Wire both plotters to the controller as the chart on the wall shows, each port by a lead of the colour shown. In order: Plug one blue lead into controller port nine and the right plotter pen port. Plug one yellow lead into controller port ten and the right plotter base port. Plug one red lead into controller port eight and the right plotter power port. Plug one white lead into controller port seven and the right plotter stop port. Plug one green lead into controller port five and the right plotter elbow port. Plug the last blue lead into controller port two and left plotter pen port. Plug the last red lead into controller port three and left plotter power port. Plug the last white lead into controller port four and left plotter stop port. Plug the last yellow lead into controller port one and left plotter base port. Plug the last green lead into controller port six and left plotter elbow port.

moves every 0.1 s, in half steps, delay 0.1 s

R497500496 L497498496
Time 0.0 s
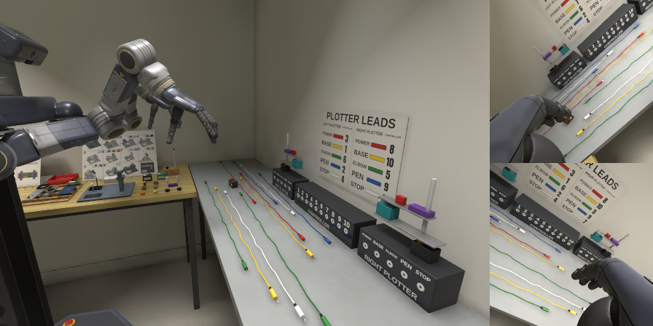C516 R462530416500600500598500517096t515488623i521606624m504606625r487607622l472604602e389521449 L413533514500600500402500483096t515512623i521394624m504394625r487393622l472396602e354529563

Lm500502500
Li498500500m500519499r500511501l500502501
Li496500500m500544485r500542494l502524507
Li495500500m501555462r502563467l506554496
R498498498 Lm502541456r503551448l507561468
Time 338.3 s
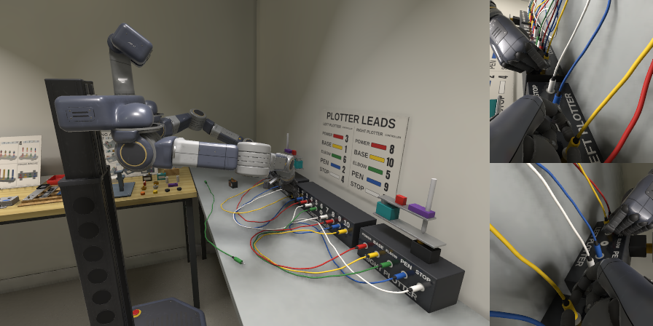C516 R554611504559581507471513595001t520535606i519557608m506545563r490543556l477542551e504543409 L539611555558578523467498594001t519464607i521443608m507454562r490456555l478458550e435533576

R484502493500500502500t500497501i499503500 L486500492494504513500t500504501i498497500
R478504490501502504500t500496501i499503500 L478500490495504517500t501504500i499496499
R475504489499500504500t501497500 L474502491497504515500
R482502491i500501500 L482500493498502509500t500501500m500501504r500501502l500501501
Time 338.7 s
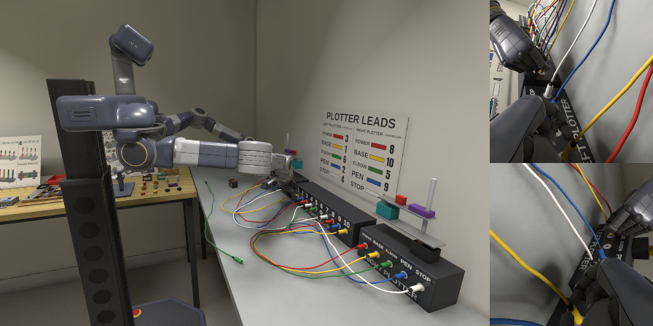C516 R551612503557582506471513595006t520532607i518560608m506545563r490543556l477542551e504542407 L535612554551584518469498595006t519468607i519439608m507455562r490456555l478458550e436530575

Ri500502500 Lt499500500m500502507r500503504l501502505
Rt499501500m500499505r500499502l500500503 Li499500500m500502507r500502504l500501504
Rt498501500m500498507r500498506l501499504 Lm500501507r500501507l501502504
Rm500498508r500499504l501497506 L500500498m500500505r500501505l501501504
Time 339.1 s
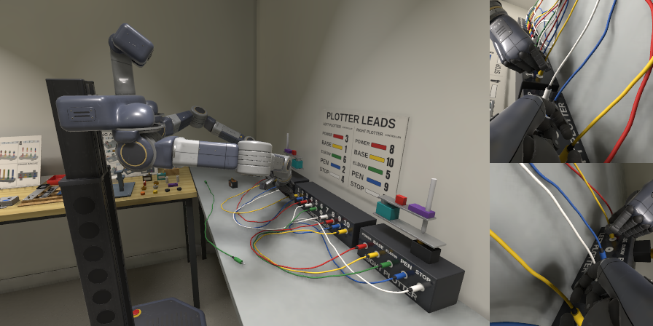C516 R550613502556582506470513595007t520531607i518562608m506544565r490542557l477542552e504542406 L534612553549586517470498595006t518469607i518438608m507457569r490459560l478460554e436529575

Rt498501499m500500506r501497504l501498503 L500500498m500500502r500501505l501501504
Rm500500502r500498504 L502500498m500500502r500500502l500499503
Rm500500502l500500502 Lr500500502l500500501
Rm500500502r500500502 Ll500500501
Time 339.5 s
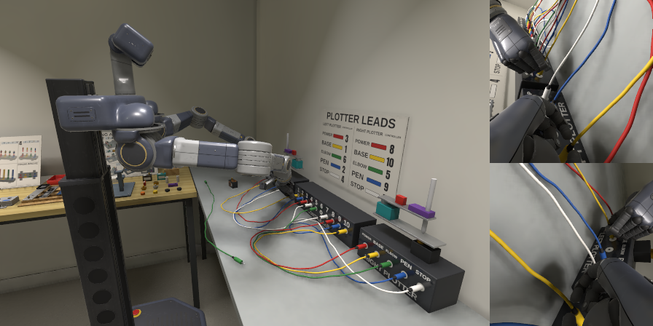C516 R550613502556582506470513595006t518532606i518562608m506543572r490539562l478540556e504542406 L534612553549586517470498595006t518469607i518438608m507457573r490460565l479461559e437529575

Rt500500501r500501501
Rr500501501l501500501
Rt500504500i500496500r500501502l501499501 Lt499495499i500504500
Rt500505500i500495500l501499501 Li501505500
Ri500495500 Lt500496500i501505500
Ri501495500 Lt500498500i500505500
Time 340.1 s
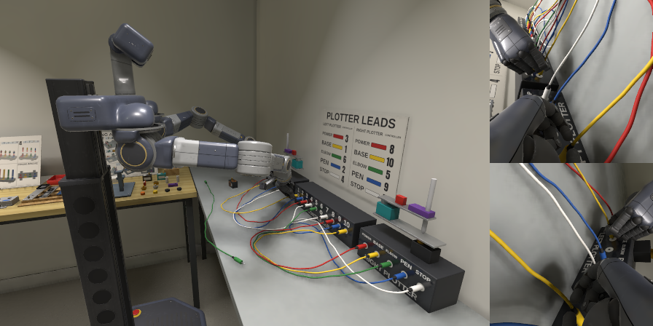C516 R550613502556582506470513595002t517535606i518560608m506543574r490540566l479539559e504542406 L534612553549586517470498595001t517465606i518441608m507457574r490460566l478461560e437529575

Ri501495500 Li500505500
Rt500501500i501495500 Lt500498500i500505500
Rt500498499i500499499 Lt501499498i501503498
Rt501507496i501492495m500500499r500500498l500500499 Lt502489494i503511493m500500498r500500498l501499498
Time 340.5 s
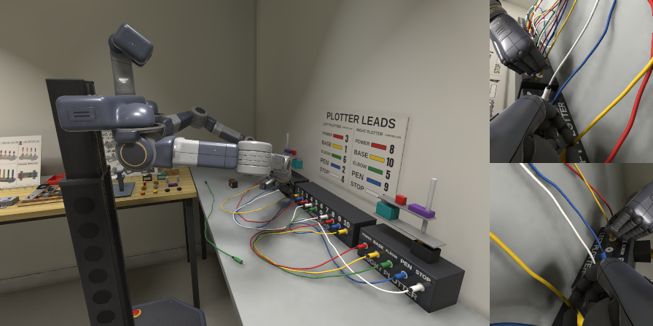C516 R550613502556582506470513595000t517536607i519555609m506543574r490540566l479539559e504542406 L534612553549586517470498595000t517464607i519446609m507457574r490460566l478461560e437529575

Rt502516490i503484489m500500497r500500497l500500497 Lt502481488i504518487m500500497r500500497
Rt503521487i504481486l501500497 L498500498t503479487i505519486m500500497l501500497
R498498498t503519488i504482487m500500497r500500497 Lt502483490i504516489m500500497r500500497l501500497
R502496502m500500497r500500497l501501497 L504496499t502489494i503512493m500500497r500500497
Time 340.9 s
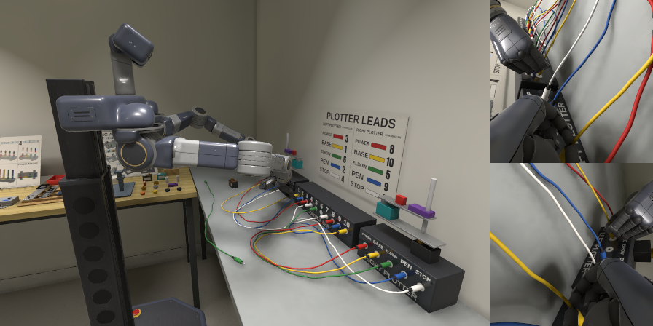C516 R550613502556582506470513595000t518538605i519552607m506543571r490540564l479539557e504542406 L534613553549586517470498595000t518462605i519447608m507457571r490460564l479461557e437529575

R509496502m500500497 L508494500t501491496i502509495m500500497r500500497l500500498
R515496501m500500497r500500497l500500498 L513494506t501490495i502510494m500500497r500500497l500500498
R518498500m500500497r500500497l500500498 L518496511500500500500t501488493i503512492m500500497l500500498
R525498501 L523496512t501486492i503514490m500500497r500499497l500499498
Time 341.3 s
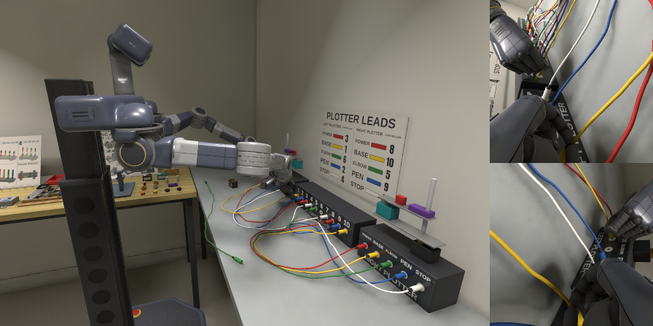C516 R550612503556583506470513595000t518538605i519552607m506543568r490540561l479540554e504543407 L535612553548586517470498595000t518463606i519447608m507457568r490460560l479461554e438530574

R531498500m500500497r500501498l500501498 L525496513t501484491i503516489m500500497l500499498
R535498501 L527498515t502482490i504517488m500499498r500499498
R535498501 L527496515t502480488i504519486r500499499l500499499
R531496500i504483489m500501499r499501499l500501499 Lt502481489m500499499r500499499l500499499
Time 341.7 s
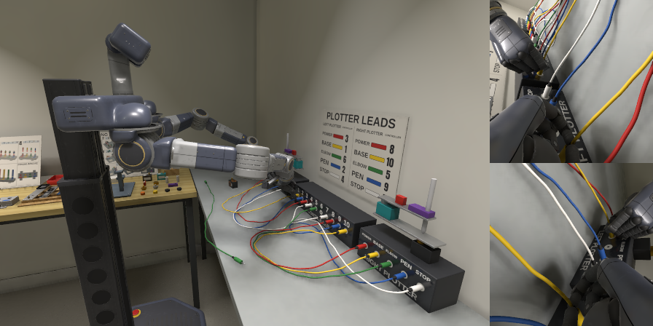C516 R552613503556583507470513594000t519538604i520552606m506543564r491541558l479540552e503545409 L536613554548587516471498596000t519462605i520448607m507457564r490459557l478460552e440532573

L526494517i504518487m500499499
Lr499499499
Rm500501499r500501499
R526496499t501518491 L523494516i504518488
R514496499t500512495i502490494m500500502r500500501l500500501e502490500 L514496508502498500500t500487493i502512492m500501502r500500501l500501501
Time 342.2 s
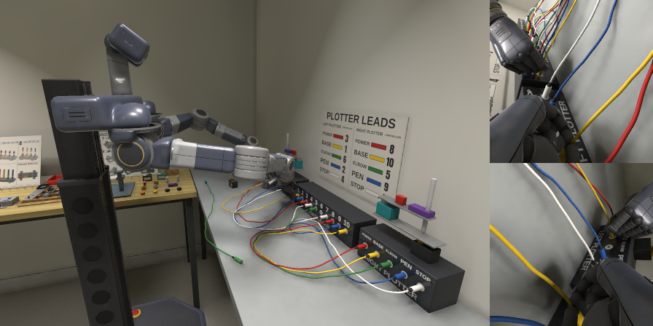C516 R552613503556583507469513594000t519538604i519552606m506544563r490541557l478541551e503546409 L536613554548586515472498596000t519462604i519448607m507455563r490458556l478459551e441532572

R502498500500502500500t499500501i500502499m500499505r500499506l500499503e502486498 L502498502500500500500t500499500i500499498m499501506r500501503l501501503
R500496500500500502500t499492503i499511502m500497508r500499505l501498507e499492496 L500496498t499507502i498489500m499503508r501502508l501502507
R498490498t499491504i498512502m500499508l500499504 L497492496t499509503i498488501m500501508r500501505l501501505
R487478496t498490503i498511502m500500506r500500502 L489478494t498510504i498488502m500500505
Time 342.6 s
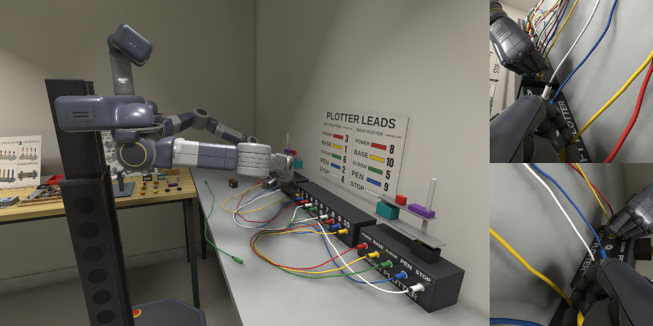C516 R552613503556583507470513594000t519536605i519556606m506543568r490541561l478540554e504544408 L536613554548587515472498596000t519463604i519445606m506457568r490459560l479460554e440531573

R475464495t499494500i499504500m500501504r500500502l500500502 L476462490t498507502i499495501m500499503r500500502l500500502
R458448492t500499499 L460448485t499502499i500499500m500499502
R449444488i500499500r500500502 L450446485t500499499i500502500r500500502l500500502
R458462472502504500500t500502500r500500502l501500501e497452472 L451462499498494490500t500498499r500500502
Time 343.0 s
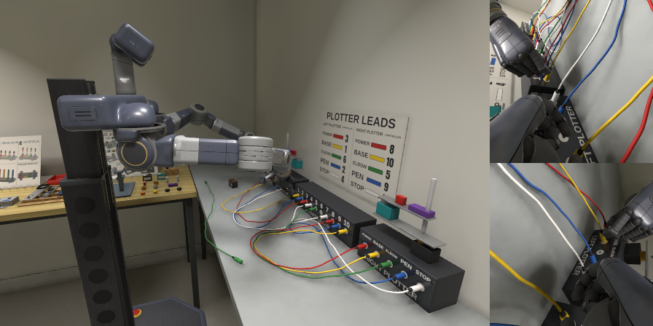C516 R547605503555583507470513594012t517527607i517566608m506543574r490541563l478540558e504537405 L532606552548586516472498596013t517473607i517434608m506457574r490460564l479461558e435523575

R471482455502508500500e492460461 L456482517494488481500i500501500
R473492444502510500500l500500501e489468453 L454492523496482478500
R470494441504512499500r500499501e485464452 L450494524496478478500
R467494437504514499500 L445496521498474478500
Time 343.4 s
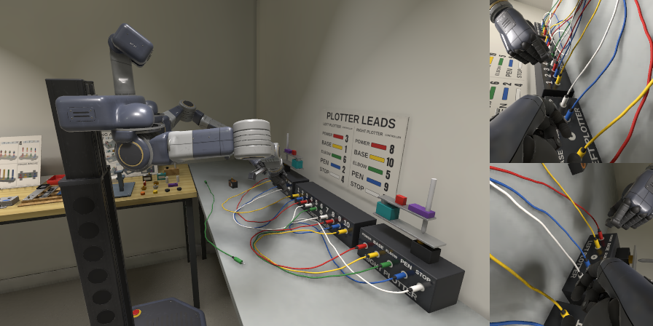C516 R539600494556582505475512596010t517529607i517565608m506543574r490541565l479539559e502527396 L522600555556581518463504593010t517471607i517435608m506456574r490460566l478461559e419521581

R465498437502514498500 L443498519498472480500
R466502439502516498500 L444498517499470484500
R466504439502518500500 L444500517500468488500
R468504439502518498500 L444502517498466492500
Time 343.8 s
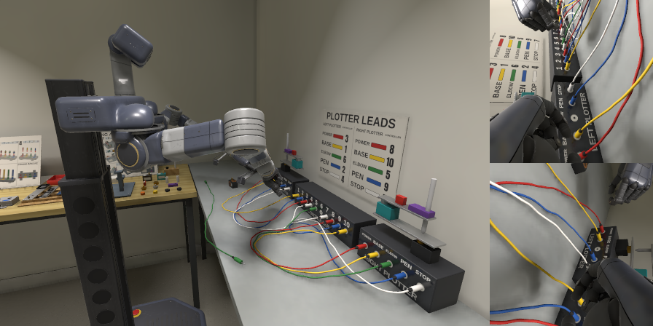C516 R532599480558581501485510598010t517529607i517565608m506543574r490540566l478539559e498522384 L510599560562572530445513583010t517471606i517435608m506456574r490460566l478461559e399527585

R468502439502518498500 L446502515499466494500
R466500439500520498500 L444502515499466496500
R466502439499520496500 L442504517498464500500
R466502439499520496500 L442504517496466503500
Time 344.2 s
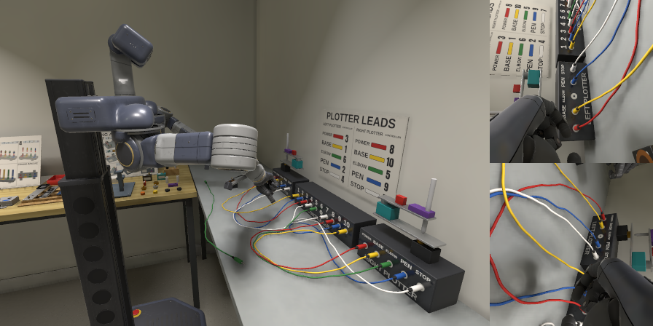C516 R525600466559581493500509600010t517529607i517565608m506543574r490540566l478539559e492529371 L497600565556569545426517566010t517471606i517435608m506456574r490460566l478461559e386529585

R466502439500520498500 L442502517496468503500
R466504439500520498500 L442502517497468505500
R465504437500522498500 L442502517495468507500
R465502437500524498500e462518465 L444502517493468507500
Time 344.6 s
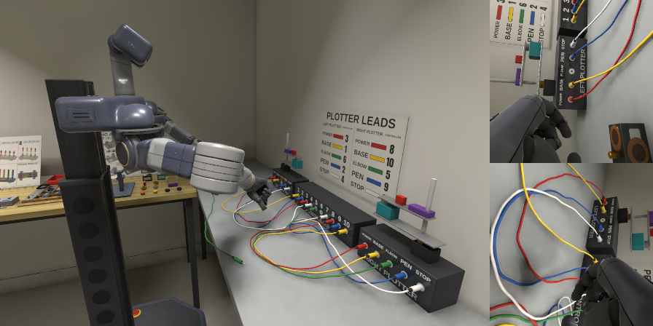C516 R518601452559579484516508598010t517529607i517565608m506543574r490540566l478539559e484536359 L484601569541572556412516544010t517471606i517435608m506456574r490460566l478461559e379527583

R463502438499524496500 L442504517495468507500
R465504437499526496500 L442504517495466507500e489484496
R465504437501528496500 L442504517495466507500e491490496
R465506437503528495500 L444506517497466507500e489498498
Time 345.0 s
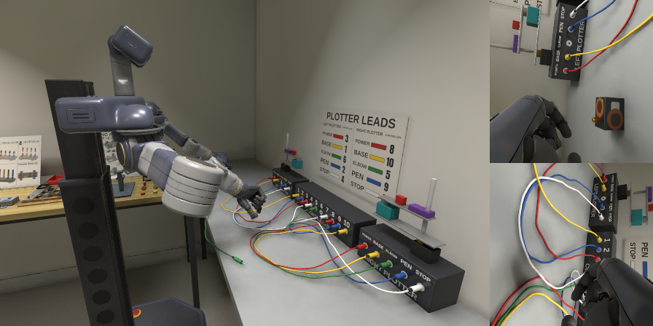C516 R510601438557578474534507594010t517529607i517565608m506543574r490540566l478539559e474541351 L470602573523577560403513520010t517471606i517435608m506456574r490460566l478461559e375523581

R466508439503526495500 L444510517499466506500e492506500
R466510439503526495500 L446514517501468506500e492514502
R466514441503526495500 L448518516501470506500e494520501
R469520445503522495500 L452520514503474506500
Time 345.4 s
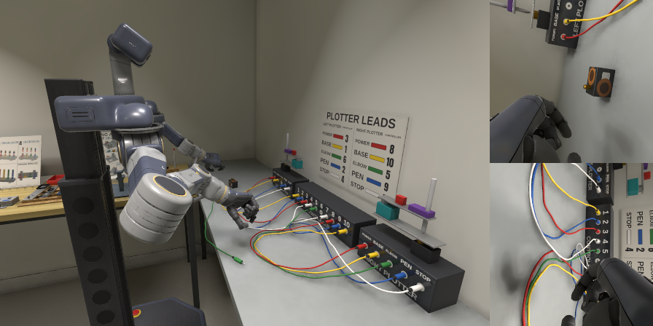C516 R503603424553577464553503585010t517529607i517565608m506543574r490540566l478539559e459547343 L457604577503578562401509494010t517471606i517435608m506456574r490460566l478461559e372525580

R472524449503518495500 L458522512503476506500
R475526458503516495500 L463522511504480507500
R479526465503512495500e455496490 L469522510504484507500
R482524471502508498500e458494492 L477518507503490504500
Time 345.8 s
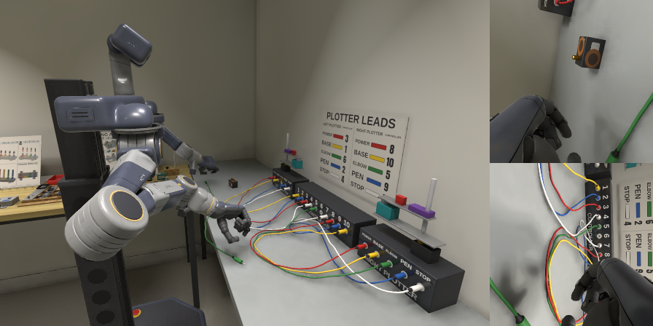C516 R496608413550576459565498576010t517529607i517565608m506543574r490540566l478539559e442551338 L447609581488577563403505476010t517471606i517435608m506456574r490460566l478461559e371531581

R488518478e412528499 L480514504502494502500
R493508487500502500500e419536504 L488508502
hold
hold
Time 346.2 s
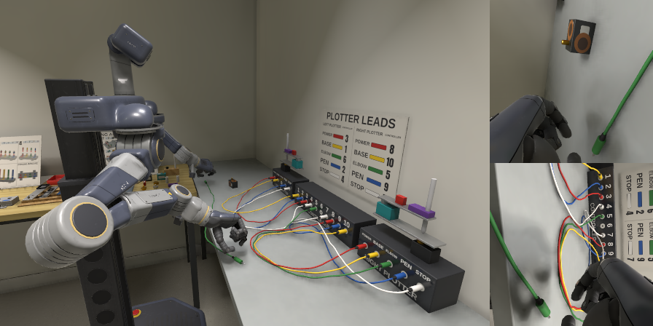C516 R494612408550576457568496573010t517529607i517565608m506543574r490540566l478539559e428554337 L443612582483575564404503471010t517471606i517435608m506456574r490460566l478461559e370534581

hold
hold
R498500498
R498512498501500504500e512494498 L498510498500498500500
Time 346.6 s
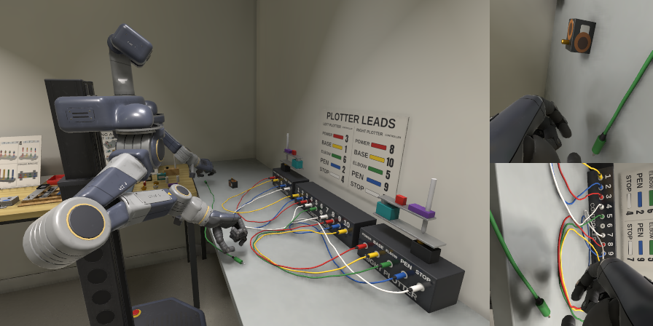C516 R494612408550576457568497573010t517529607i517565608m506543574r490540566l478539559e427554337 L443612582483575563404503471010t517471606i517435608m506456574r490460566l478461559e370534581

R498530498504500509500e536484497 L498528500500494498500
R500540500505498513500e550476496 L498540502500492498500
R502540500503498514500e553480500 L500538500500492500500
R500532498502500508500e523500504 L498530500
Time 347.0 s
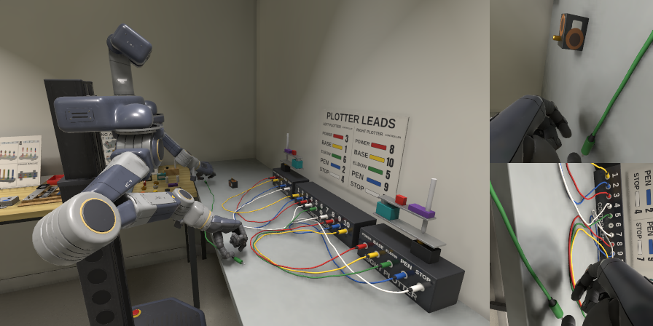C516 R494618408545579459568499574010t517529607i517565608m506543574r490540566l478539559e434551337 L443618582481576563406504467010t517471606i517435608m506456574r490460566l478461559e371540581

R498524498e476528505 L498524500
R498514498e460534506 L498514498
R498506498e478518504 L498506498
Re494506501 Lt501500501
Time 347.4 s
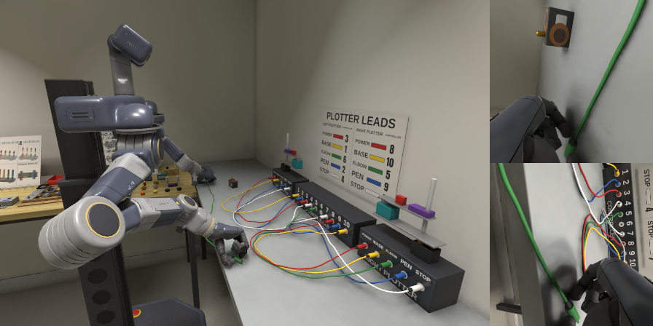C516 R494623408543581460568501574010t517530606i517565608m506543574r490540566l478539559e433555338 L443623582480575563406504465010t516471606i517435608m506456574r490460566l478461559e373544581

Lt501501501
Lt501498500i500503499m500500499r500500499
Rt501504500i501495500 Lt502493498i502508497m500500497r500500497l501500498
Lt503486494i503515493
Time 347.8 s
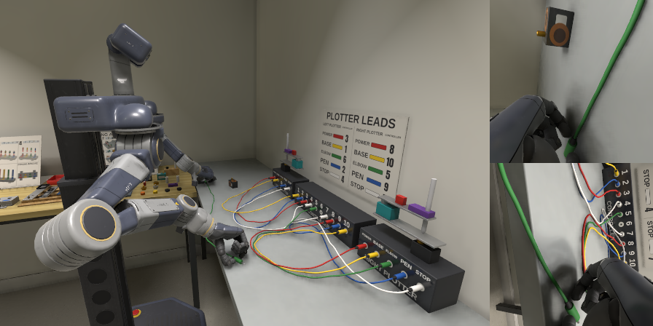C516 R494623408543581460568501574010t517530606i517565607m506543574r490540566l478539559e432555338 L443623582480575563406504465010t516470606i517435608m506456574r490460566l478461559e373545581

R498506498 Lt504481491i504518490m500500497r500500497l501500497
Rt500502500i500496501 Li502514493m500500497r500500497
Rt500502500i500496501 Lt503484492m500500497l500500498
Ri500496501 Lt503483491i503516492m500500497r500500497l500500498
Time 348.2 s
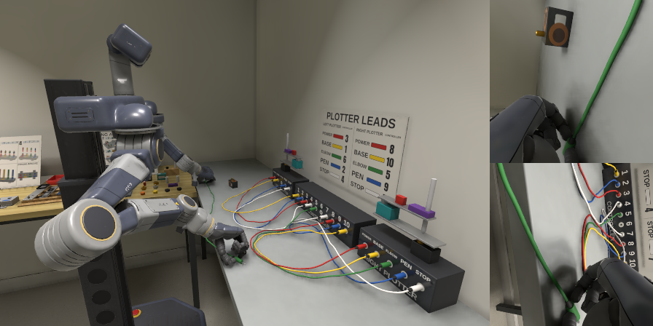C516 R494623408543581460568501574004t517533606i518561607m506543574r490540566l478539559e432555338 L443623582480576562406504465001t517465604i519441605m507456570r490460562l479460556e373545581

Rt500502500i500495500 Lt502483490i501517491m500500497l500500498
Rt500503500 Lm500500497r500499497l500499498
Rt500498500i500500501 L498504498
Rt501506497i501494497m500500498r500500499l501500499 Li503517489m500500497r500499498l500499498
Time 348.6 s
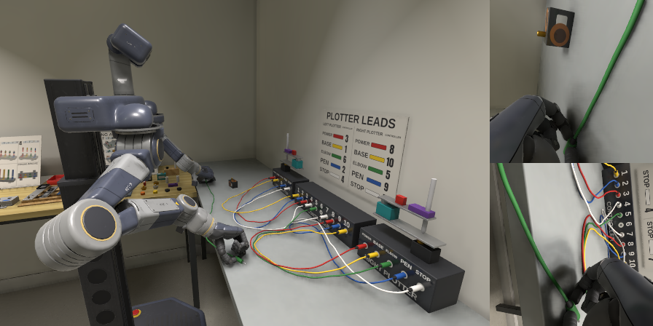C516 R494623408543581460567500574001t517535606i518559607m506543574r490540566l478539559e432555338 L443623582480575563406504465000t517464606i520441607m507456566r490460559l479460554e373544581

Rt503513492i503487492m500500497r500500497l501500497
Rt503519488i504482489m500500497
R498502498t503518489m500500497r500500497 L498500500t504482488m500499499r499499499l500499499
R498494498m500500497r500500497l500500498e516488499 L498492498
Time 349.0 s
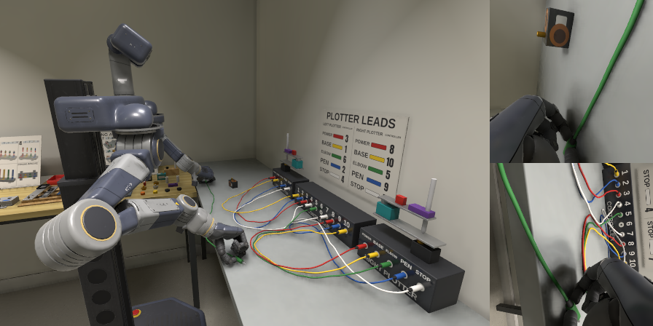C516 R494623408543581460568501574000t517536606i518559607m507543572r490540564l479540557e432555338 L443623582480576562406504466000t516464606i518441607m507456564r490459557l478459552e373544581

R500486500498500500500t503519488i504482489m500500497l501500498e524482497 L500484498
R503478504497500496500t502517489i503483490m500500497r500500497l501501498e526486499 L503478495502500502500t502486491i503514492m500499499r500499499l500500499
R504474507495500495500t501513492i502487493m500500497r500500497l500501498e537490501 L503474493504500501500t501490494i502510495r500499498l500499499
R504470509493500493500t501509495i502492495m500500497l500500498e552488504 L504470491506500501500t500493495i501507496
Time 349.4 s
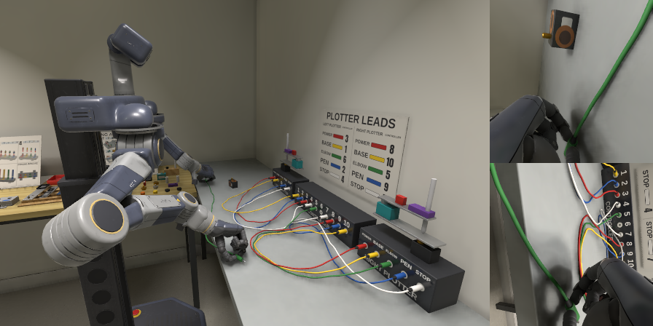C516 R494621408542581459568502574000t518536606i518558608m507543568r490540561l479540555e436553337 L443621582480576562406504465001t518464606i518442607m507455563r490458556l478458551e373543581

R504466511493500493500t501508496i498492495m500500497r500501497l500500498e550492506 L506466489507500503500
R502464512495500493500m500500497l500501498e534502510 L508464486507500503500r500499500l501501500
R500466510495500493500m500501498 L506466487506498501500t501491495i502509496
R500470510495500495500 L504470487504498501500
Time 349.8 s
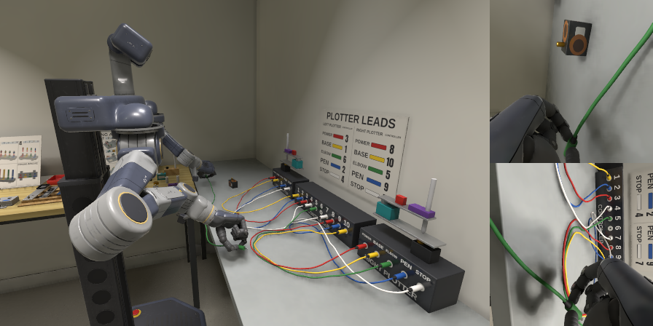C516 R495613411547576455568502574000t516536606i519558608m507544564r490540557l479541552e446551339 L445613580479572566406504466002t518465606i518442607m507455562r490457555l478457550e377542583

R500478508497500496500t502508495i501492495m500501499r499502499l500501499 L502478491502500502500
hold
hold
hold
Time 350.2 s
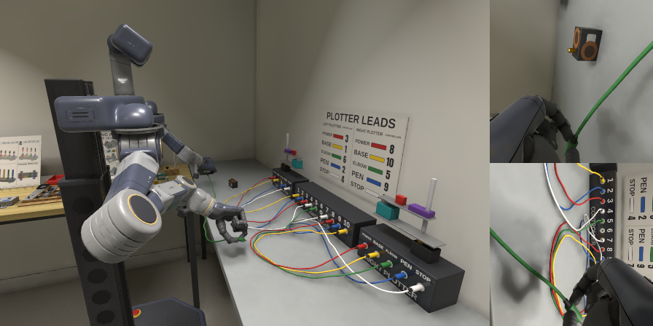C516 R496608412549574454568501574001t518535606i518557607m507545563r490542556l478542551e449553340 L446608578478570567406503465001t518465606i519442607m507455562r490457555l478458550e379541583

hold
hold
hold
R498500500 L498500500
hold
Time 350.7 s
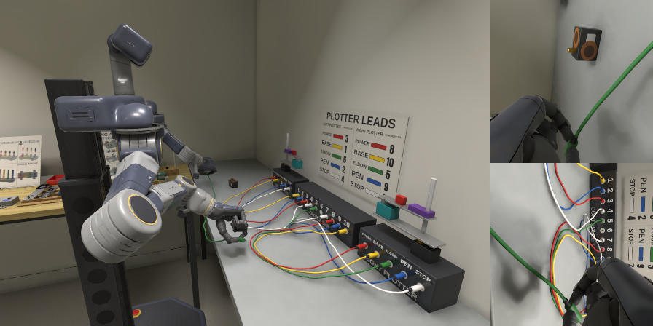C516 R496608412549574454568501574001t518535606i518557607m507545563r490542556l478542551e449553340 L446608578478570567406503465001t518465606i519442607m507455562r490457555l478458550e379541583

hold
hold
R513494502493496505500 L511490492504506497500
R526490507488492511500 L523482483505512493500
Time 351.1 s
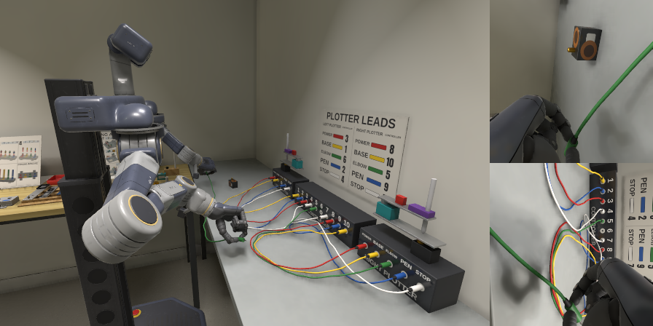C516 R496608413549574454568501574001t518535606i518557607m507545563r490542556l478542551e449553340 L445608578478570567406503465001t518465606i519442607m507455562r490457555l478458550e378541583

R533490510488490513500 L530482478505518493500e517494505
R533490512488488513500r500501500 L534484477503520493500e519490504
R533488512490486510500 L534486477502524491500e511484504
R535490512492484510500 L536488477502528491500
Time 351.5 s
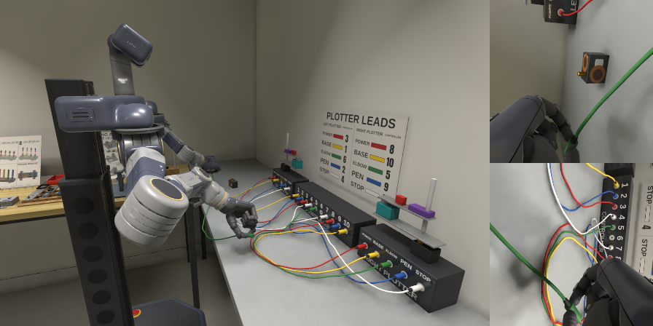C516 R504606415546574450560516578001t518535606i518557607m507545563r490543556l478542551e460547343 L454604573492569572403510479001t518465606i519442607m507455562r490457555l478458550e382540584

R538492515492484510500t501511494i502491495 L539490472501530494500
R542492518494484509500t501510495i502492496 L545490469501532494500
R545492522496482509500t501512493i502490494 L551492468500532492500t500491496
R547492523496480509500t501514492i502488492 L555494467498534492500t500489495i501510494m500500501
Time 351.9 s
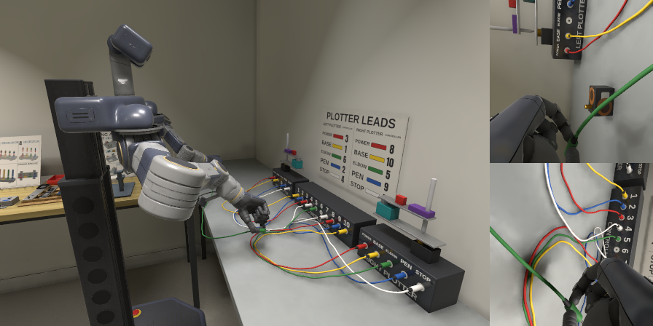C516 R513604419546574451548525584001t518535606i519557607m507545563r490543556l478542551e468539346 L464602567512568572401515503001t518465606i519442607m507455562r490457555l478458550e384537585

R548492527497480507500t502515491i503486491 L558494464497534494500t500490495e529480502
R549492531501482506500t502517490i503484490 L560494462497534496500t501489494
R549496531503482506500t503519488i503483488 L560494462497534496500t502487493i503512493
R547496532503480504500t502519488 L560494464497534496500t502485491i503514491
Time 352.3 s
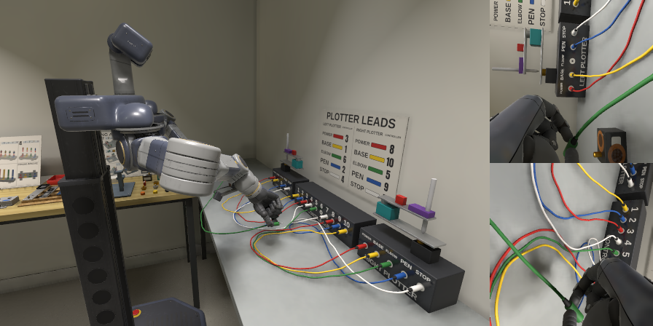C516 R524603426548576457534529590000t518536606i518557607m507545563r490543556l478542551e475531351 L479601559533568565406518528001t517465606i519442607m506455563r490457555l478458550e391533585

R543496530505482503500t502520487i504482488 L559496468498532498500t502483491i501516490
R539498531507482505500 L557498470496530499500t503483490i498516489e535484499
R537498532507482505500e521486522 L556498473496530501500t505482489i502518487
R535498534507482505500e520488520 L556498475498530500500i503519486
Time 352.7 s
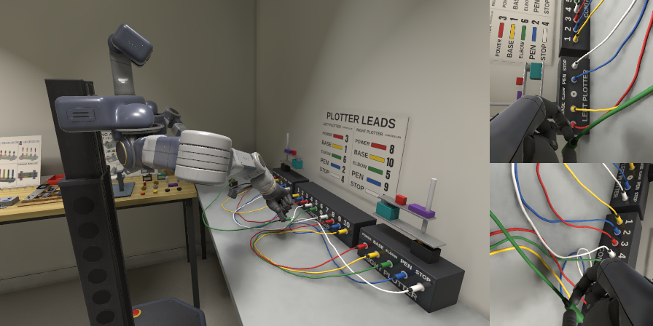C516 R534603433551579467519526594000t518536606i519557607m507545563r490543556l478542551e480529356 L493601551548569554415520549000t514463606i520442608m506455563r490457555l478458550e398530586

R532500537509482504500t502518489i504483489e520494520 L557500477498530500500
R528500539509480504500t502519488i504482489e520504520 L556502475498530502500
R528502541509480504500t501515491i503486491r500500499e523514522 L557504477499530504500
R527502542509478506500t500511494i502490494m500501499r500501499l500500499 L557504479499530504500
